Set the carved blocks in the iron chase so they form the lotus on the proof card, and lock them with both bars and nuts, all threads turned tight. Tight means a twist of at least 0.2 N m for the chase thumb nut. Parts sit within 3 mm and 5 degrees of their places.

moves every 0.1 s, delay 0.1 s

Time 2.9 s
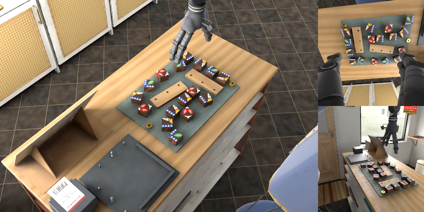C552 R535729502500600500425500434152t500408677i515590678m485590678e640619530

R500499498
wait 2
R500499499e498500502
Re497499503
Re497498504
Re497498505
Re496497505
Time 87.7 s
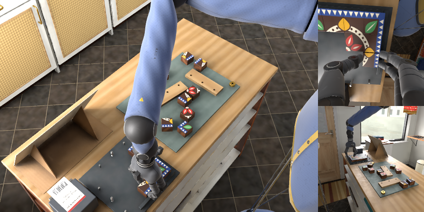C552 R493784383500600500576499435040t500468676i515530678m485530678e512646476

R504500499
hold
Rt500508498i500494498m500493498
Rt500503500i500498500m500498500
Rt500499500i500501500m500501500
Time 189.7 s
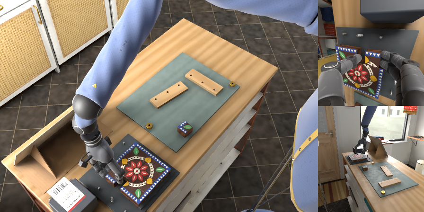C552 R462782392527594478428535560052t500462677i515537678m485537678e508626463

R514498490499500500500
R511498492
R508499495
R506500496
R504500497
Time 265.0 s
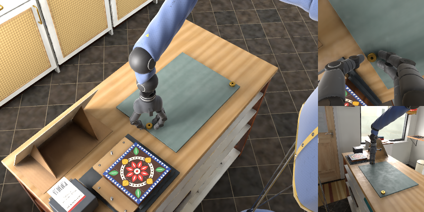C552 R493788452501600500597499526036t500470677i515528678m485528678e547650528

Rt500502500i500498500m500498500
Rt500510500i500489500m500490500
Rt500512500i500487500m500488500
Rt500502500i500498500m500499500
Rt500509496i500492497m500492497
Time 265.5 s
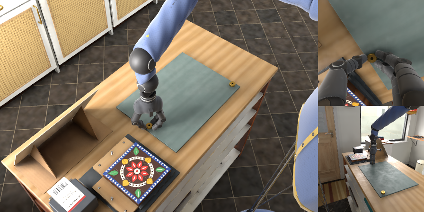C552 R493788452501600500597499526018t500479677i515520679m485519678e547650528

Rt500520491i500484493m500485494
Rt500530486i500475490m500476491
Rt500523489i500481492m500481492
Rt500517493i500485495m500486495
hold
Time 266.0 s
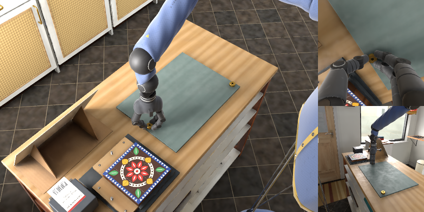C552 R493789452501600500597499526012t500483675i515517677m485517677e547650528

hold
R501489499i500485494m500485494
R501478499
R500467499
R499462496
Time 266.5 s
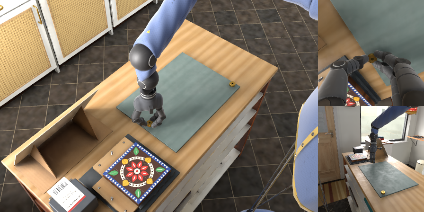C552 R493783452500600500597500526012t500483675i515517678m485517677e548648529

R496467488500503500500t500519492i500484494m500484494
R492478478500505500500t500521490i500482492m500482492
R487489464500508499500t500524488i500480491m500480491
R481495453500511499500t500519491i500484493m500484493e467503466
R479499445501513500500t500518492i500485494m500485494e463506459
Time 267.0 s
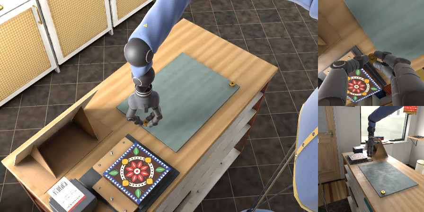C552 R489771441500600500599500517011t500483675i515517677m485517677e543642525

R478499441501514500500t500521490i500482493m500482493e464509455
R477498440500514500500t500524488i500480491m500480491e467511454
R477498440500514501500t500525487i500479491m500479491e469511453
R479500441500514501500e470505450
R478499441500514500500e470493446
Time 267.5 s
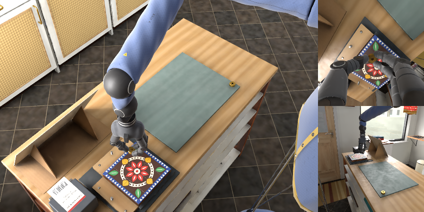C552 R476771410501600500600499491011t500483675i515517677m485517677e524646501

R477498441500514501500e473495445
R479500442500514501500e478507448
R479497446500513501500
R483499453500511500500
R487499466499508501500t500522489i500481491m500480491
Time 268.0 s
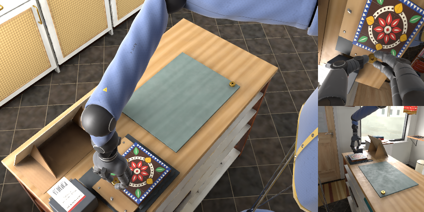C552 R465771382501600501595499468011t500483675i515517677m485517677e510646471

R492501478499505501500t500517493i500485494m500484494
R497500490
Rt500516493i500486494m500485494
R501499499500500501500
R501499499
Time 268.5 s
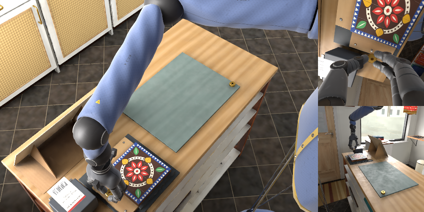C552 R461771372501600500592499460012t500482675i515517677m485517677e507648461

hold
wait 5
R501500500
R502502502
R502504502
R502504501
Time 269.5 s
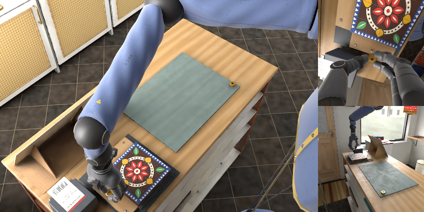C552 R461772372500600500592500460012t500482675i515517677m485517677e508649462

R501504500
R501504499
R501504499
R501505499
R501505499
